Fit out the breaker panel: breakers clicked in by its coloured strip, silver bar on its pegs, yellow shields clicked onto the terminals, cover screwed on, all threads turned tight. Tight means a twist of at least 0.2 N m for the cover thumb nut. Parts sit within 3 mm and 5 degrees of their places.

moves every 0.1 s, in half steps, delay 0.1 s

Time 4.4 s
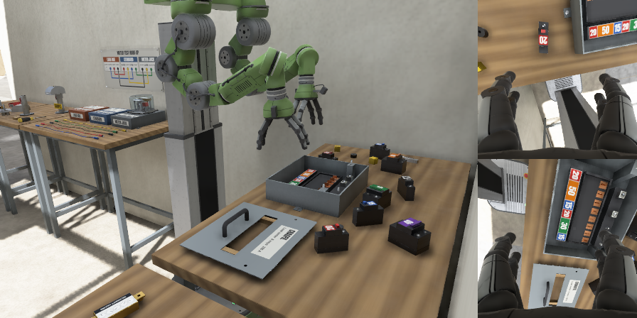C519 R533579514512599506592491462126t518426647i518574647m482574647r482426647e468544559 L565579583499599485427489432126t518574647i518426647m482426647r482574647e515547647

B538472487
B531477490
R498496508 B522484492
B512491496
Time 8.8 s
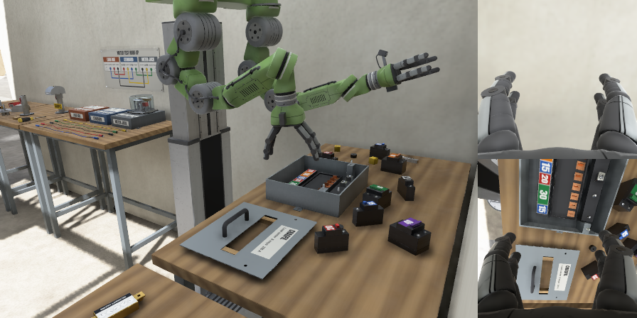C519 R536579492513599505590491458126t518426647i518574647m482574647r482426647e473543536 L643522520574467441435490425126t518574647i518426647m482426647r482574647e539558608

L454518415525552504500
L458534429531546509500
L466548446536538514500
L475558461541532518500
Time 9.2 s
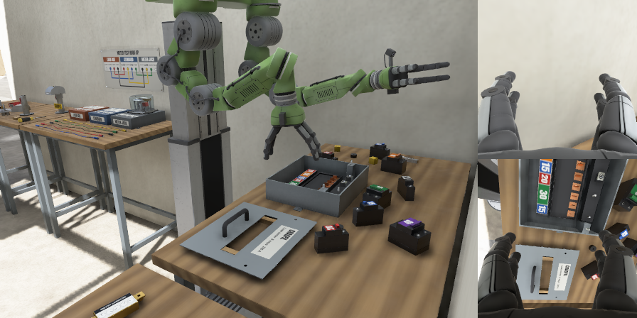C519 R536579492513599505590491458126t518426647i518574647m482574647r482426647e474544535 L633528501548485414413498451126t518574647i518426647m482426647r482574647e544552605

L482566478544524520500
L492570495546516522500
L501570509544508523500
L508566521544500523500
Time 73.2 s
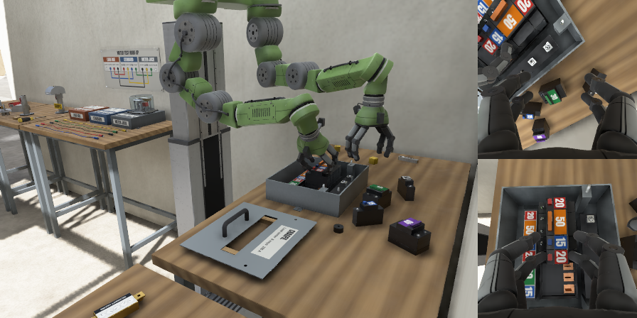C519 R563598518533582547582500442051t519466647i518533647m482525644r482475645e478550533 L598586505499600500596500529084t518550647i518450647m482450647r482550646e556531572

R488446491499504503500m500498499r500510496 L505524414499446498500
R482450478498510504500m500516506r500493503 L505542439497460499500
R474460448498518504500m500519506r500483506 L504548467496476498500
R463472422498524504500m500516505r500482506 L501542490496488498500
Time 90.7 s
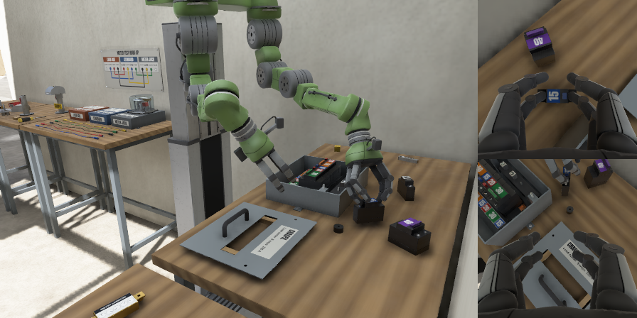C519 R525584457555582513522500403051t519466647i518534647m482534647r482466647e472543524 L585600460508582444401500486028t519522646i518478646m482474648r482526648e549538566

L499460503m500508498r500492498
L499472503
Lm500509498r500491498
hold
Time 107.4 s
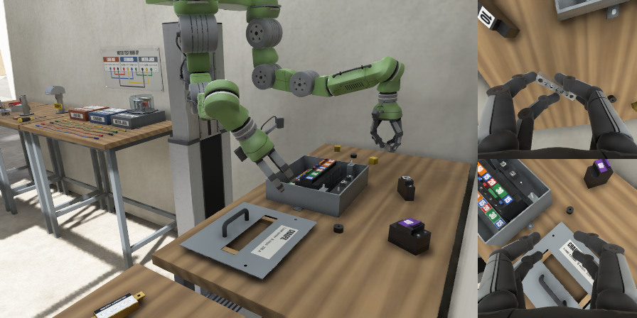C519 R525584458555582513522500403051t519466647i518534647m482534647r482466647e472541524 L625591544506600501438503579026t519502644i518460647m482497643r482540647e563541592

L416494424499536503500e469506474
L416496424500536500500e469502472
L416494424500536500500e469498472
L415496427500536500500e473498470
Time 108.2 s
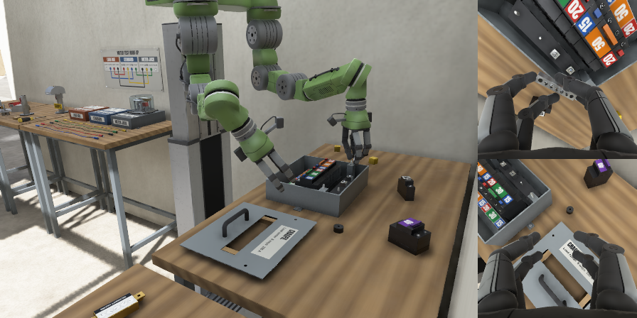C519 R524584457555582513522500403051t519466647i518534647m482534647r482466647e472542524 L588590510507600499488502599026t519502644i518460647m482497643r482540647e549542579

L419508430497526499500
L433518442497520499500
L449528458500514500500
L473544479500508500500
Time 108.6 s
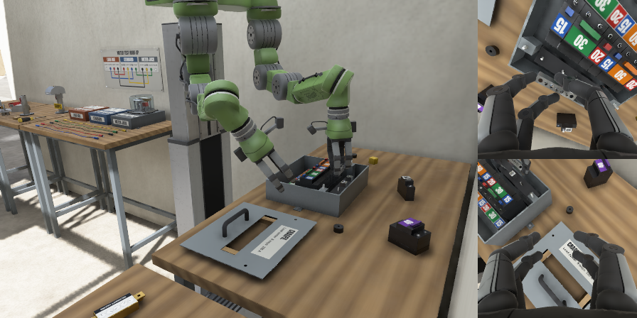C519 R524584457555582513522500403051t519466647i518534647m482534647r482466647e472542524 L572593496507600498506502600026t519502644i518460647m482497643r482540647e543540571

L492556495
L500552504
L500536504
L500518504
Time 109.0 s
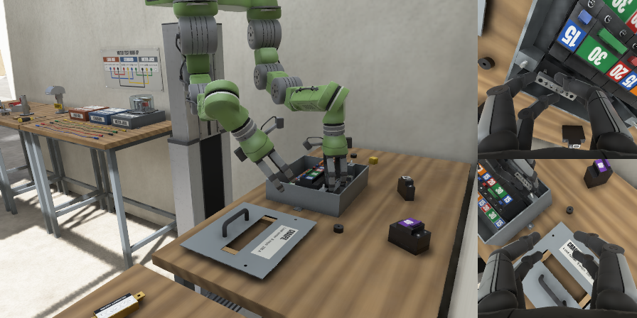C519 R525584457555582513522500403051t519466647i518534647m482534647r482466647e472542524 L569604494507600498508501600026t519502644i518460647m482497643r482540647e542544569

hold
hold
hold
hold
hold
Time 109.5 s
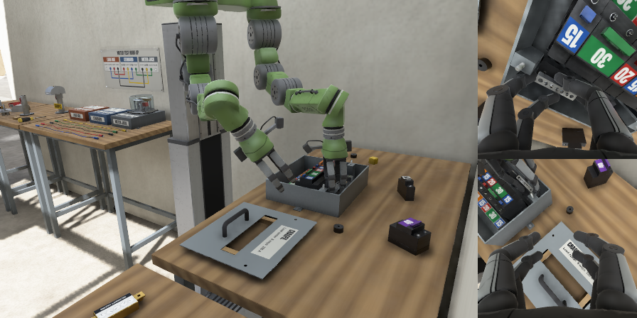C519 R524584457555582513522500403051t519466647i518534647m482534647r482466647e472542524 L570606494507600498508502600026t519502644i518460647m482497643r482540647e542545569

L500498504
L500498504
L500498504
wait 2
L499500503
L498502504
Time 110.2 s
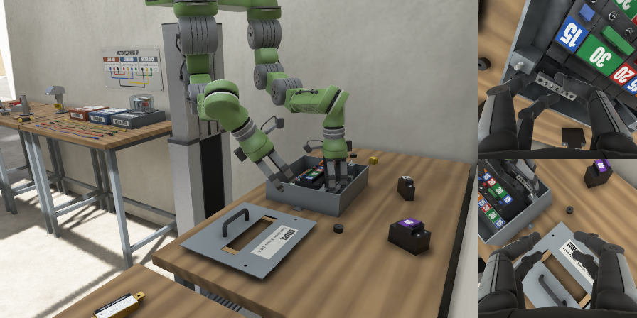C519 R524584457555582513522500403051t519466647i518534647m482534647r482466647e472542524 L570606494507600498508502600026t519502644i518460647m482497643r482540647e542545569

L498502504500502500500
L499500503
L499502503
L500506504
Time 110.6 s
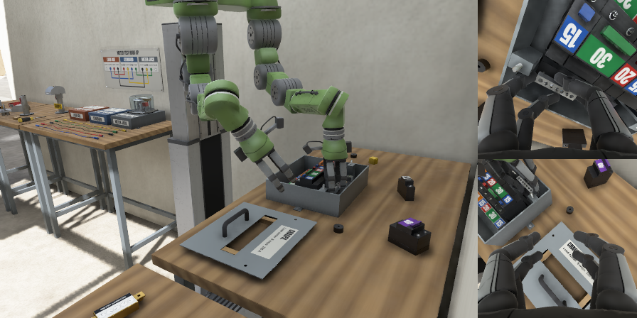C519 R525584457555582513522500403051t519466647i518534647m482534647r482466647e472542524 L570607494507600498509502600026t519502644i518460647m482497643r482540647e542545569

hold
L499500503
hold
hold
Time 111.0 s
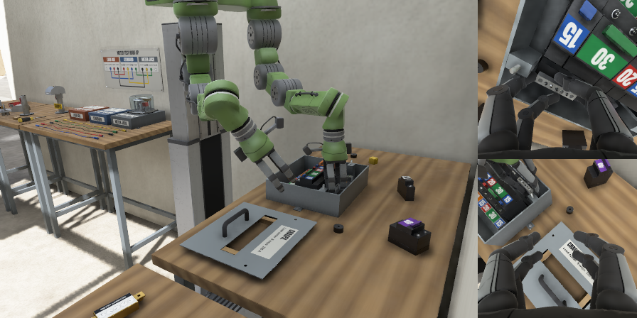C519 R524584457555582513522500403051t519466647i518534647m482534647r482466647e472542524 L570608494507600498509502600026t519502644i518460647m482497643r482540647e542546569

L499502503
L499508503
L499510503
L499508503
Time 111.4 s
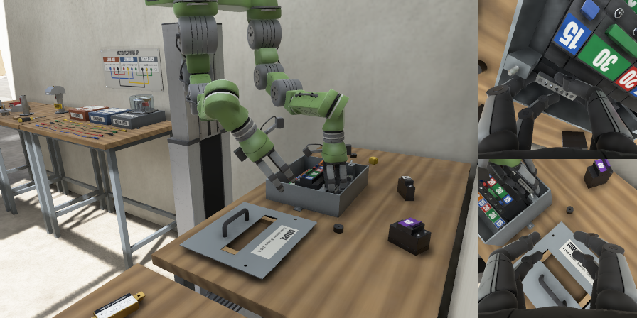C519 R524584457555582513522500403051t519466647i518534647m482534647r482466647e472542524 L570609494507600498509502600026t519502644i518460647m482497643r482540647e542546569

hold
hold
Li500492500r500506500
Li500487500r500511500
Li500487500r500513500
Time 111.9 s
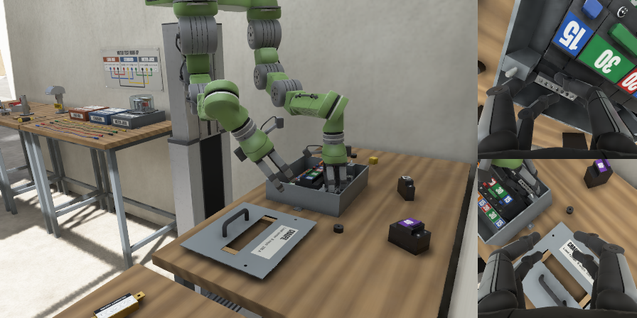C519 R524584457555582513522500403051t519466647i518534647m482534647r482466647e472542524 L570610494507600498509502600028t519502644i518458647m482497643r482542647e542546569

L499500503t499500500r500507500
Lt499501499i500501500r500498500
Lt499502500i500505500r500494500
Lt499503501i500506500
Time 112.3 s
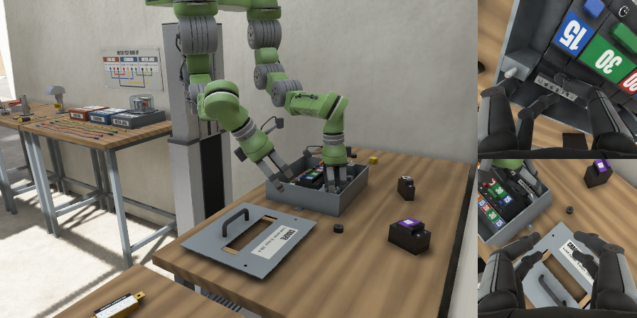C519 R525584457555582513522500403051t519466647i518534647m482534647r482466647e472542524 L570610494507600498509502600037t518502643i518449647m482497643r482550647e542546569

Lt500504502
Lt501504503
Lt502504503r500499500
Lt503502502
Lt502500501
L499496505t501498499
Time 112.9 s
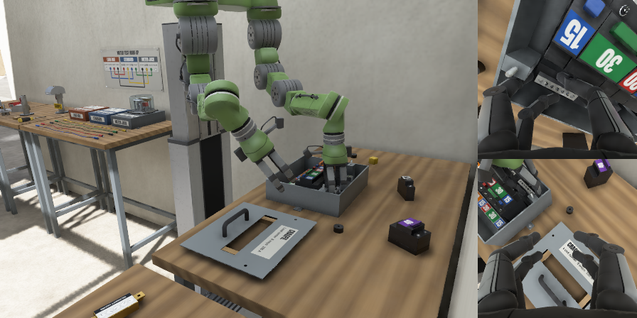C519 R525584457555582513522500403051t519466647i518534647m482534647r482466647e472542524 L570610494507600498509501600036t520506646i518454647m482497643r482546647e542546569

L498482504t499496497
L498464504t498496496
L499448503
L499440503t499500500
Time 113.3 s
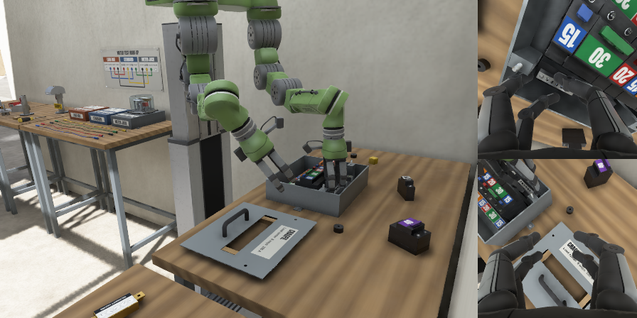C519 R524584457555582513522500403051t519466647i518534647m482534647r482466647e472542524 L570605494507600498509502600031t519501643i518454647m482497643r482545647e542545569

L501442502
L501452502t500502501r500500499
L499470503
hold
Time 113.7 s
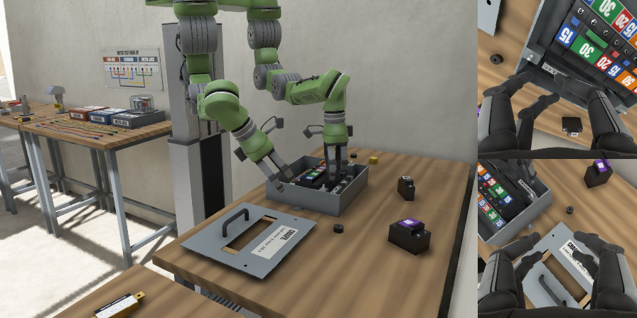C519 R525584457555582513522500403051t519466647i518534647m482534647r482466647e472542524 L570594494507600497509502600032t518502644i518454647m482497643r482545647e542540569

Lr500501500
hold
L503498505498498501500t500515502i500522499m500481503r500479500
Re501498497 L513500522497490499500t500527503i500516500m500473504r500484500e505516516
L527502542495480499500t500530503i500507500m500470503r500493500
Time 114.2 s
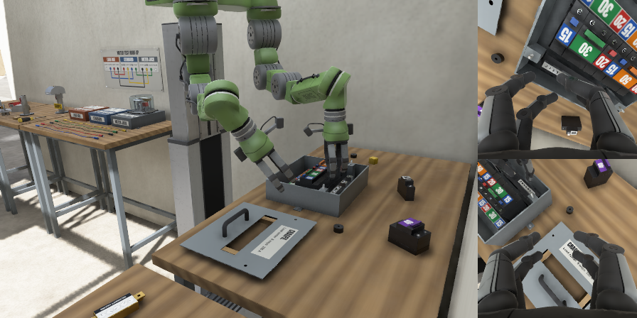C519 R524584457555582513522500403051t519466647i518534647m482534647r482466647e472542524 L570593495507600497507502600031t518511645i518463647m482489645r482537647e542540569

L543502565493466500500t500525501i500491500m500475501r500508500
L554500580491454501500t500516500i500489500m500483500r500511500
L562500589488444500500
L565498594487436501500
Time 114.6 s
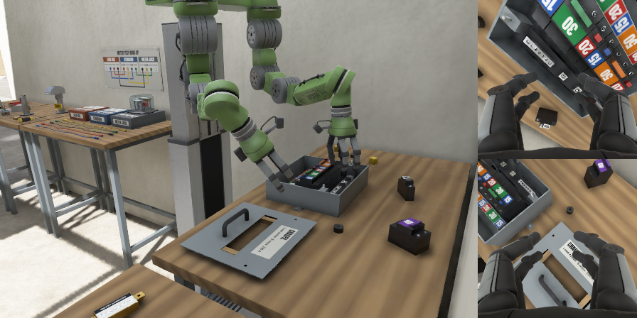C519 R525584458555582513522500403051t519466647i518534647m482534647r482466647e472542524 L580594509508599493479509597065t518541647i518460647m482460647r482540647e543545580

L564498592485434502500
L561498587483434503500
Re500498500 L560498585484434505500e496516556
Re500504500 L559498584485434506500e495512547
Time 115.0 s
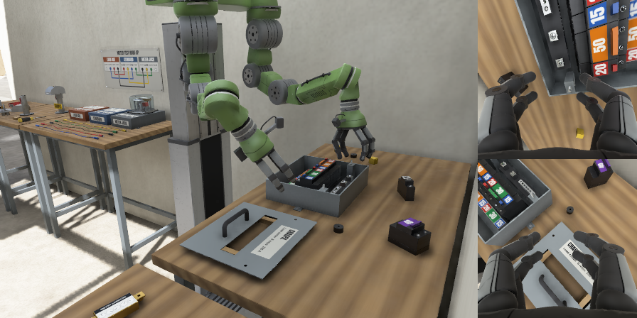C519 R525584458555582513522500403051t519466647i518534647m482534647r482466647e472542524 L594593528511598485434518573069t518542647i518458647m482458647r482542647e543549596

L558498582485434506500e493506544
L555498581483436507500e491504540
L556498583482436508500e494506536
L557502585482434508500
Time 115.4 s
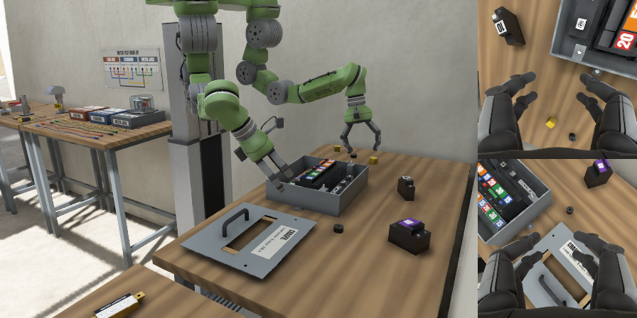C519 R525584458555582513522500403051t519466647i518534647m482534647r482466647e472542524 L607593546514597479407520530069t518543647i518458647m482458647r482542647e541551606

L560502585481436511500
L562504589481438511500
L564510592481440511500
L563518591482442513500
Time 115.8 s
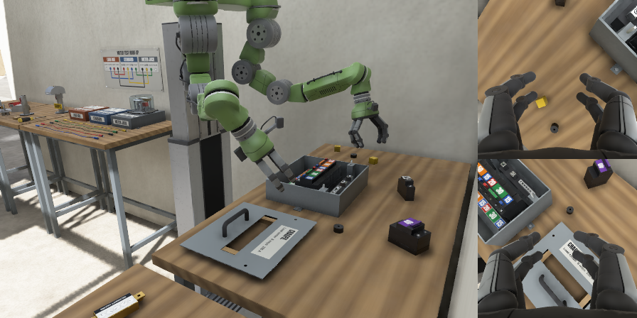C519 R525584458555582513522500403051t519466647i518534647m482534647r482466647e472542524 L621594564517594472403512480069t518543647i518458647m482458647r482542647e541551612

L554528575486452511500
L541536557488464507500
L522542533493478504500
L505542513498492501500
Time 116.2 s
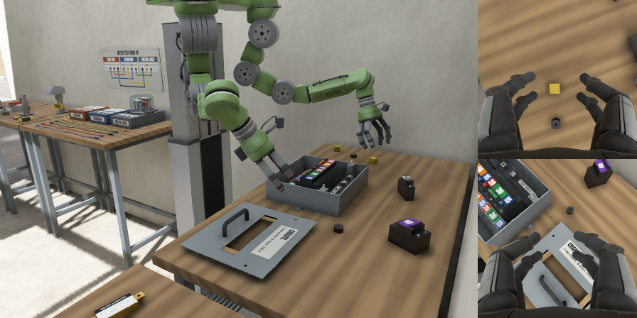C519 R525584458555582513522500403051t519466647i518534647m482534647r482466647e472542524 L632601579519593468414500449069t518543647i518458647m482458647r482542647e545552616

L497526502500498500500
hold
hold
hold
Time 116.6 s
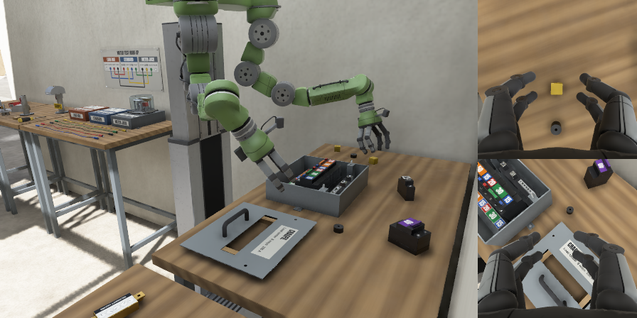C519 R525584458555582513522500403051t519466647i518534647m482534647r482466647e472542524 L632605580519593468415499447069t518543647i518458647m482458647r482542647e545554616

hold
hold
L500500500
L499500498
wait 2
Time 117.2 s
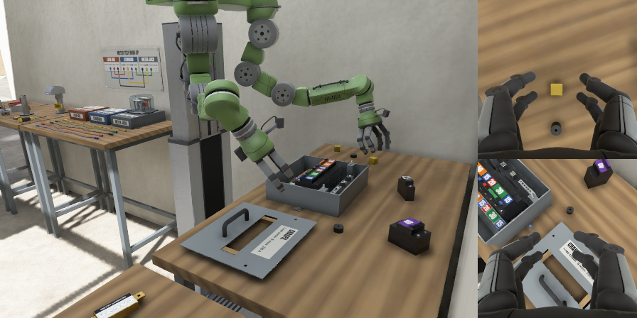C519 R525584458555582513522500403051t519466647i518534647m482534647r482466647e472542524 L632605579520593468415499447069t518543647i518458647m482458647r482542647e545554616

hold
L499512503502498499500t500494500i500505500m500505500r500495500
L501524502502496499500t500489500i500511500m500511500r500489500
L500530500t500488500i500512500m500512500r500488500
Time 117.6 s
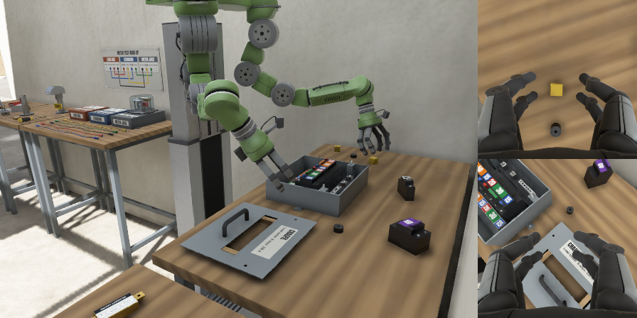C519 R525584458555582513522500403051t519466647i518534647m482534647r482466647e472542524 L632607579520593469416500446064t518540647i518460647m482460647r482540647e545554616

L500530500499498498500t500488500i500512500m500512500r500488500
L501522502t500488500i500513500m500512500r500488500
L498514501t500487500i500513500m500513500r500488500
Lt500492500i500512500m500512500r500488500
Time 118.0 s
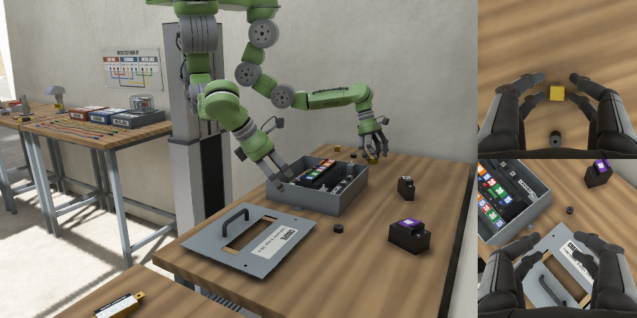C519 R525584458555582513522500403051t519466647i518534647m482534647r482466647e472542524 L633613579521593469417500445033t518524647i518475647m482474647r482525647e544556616

L497502502t500488496i500517494m500517494r500483494
Lt500498500i500503500m500502500r500498500
Lt500492497i500511496m500514495r500486495
Lt500483492i500524488m500531485r500470485
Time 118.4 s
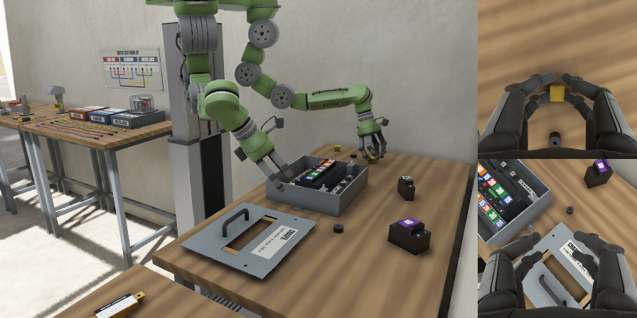C519 R525584458555582513522500403051t519466647i518534647m482534647r482466647e472542524 L633614579521593469416501445010t518514645i518488645m482481647r482519647e544556616

Lt500475486i500535478m500541476r500459476
Lt500507503i500490504m500503500r500497500
L500496500t500509504i500487505
L498492501
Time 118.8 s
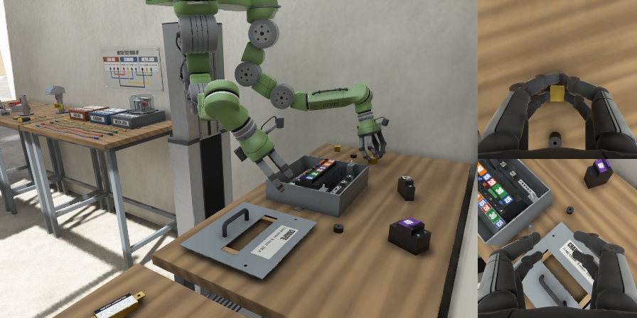C519 R525584458555582513522500403051t519466647i518534647m482534647r482466647e472542524 L633614579521593469417500445000t518509644i518494643m482482647r482518647e544556616

L498486501m500505499r500495499
L498476501r500494499
L498466501t501500500i500500501m500506499r500493499
L498462501m500507498r500492498
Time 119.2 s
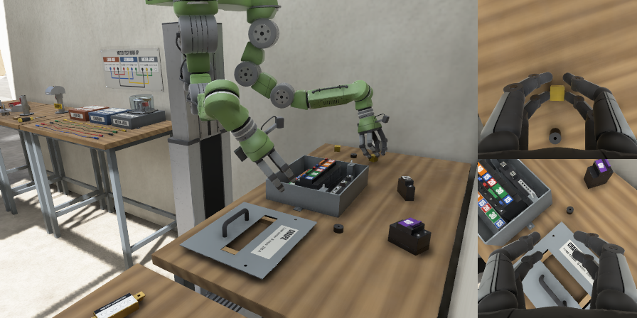C519 R525584458555582513522500403051t519466647i518534647m482534647r482466647e472542524 L633610579521593469417501445015t518516646i518484647m482481648r482519648e544555616

L499462503i500501500
L499476503m500508497r500492497
L498490501t499500500m500509497r500491497
hold
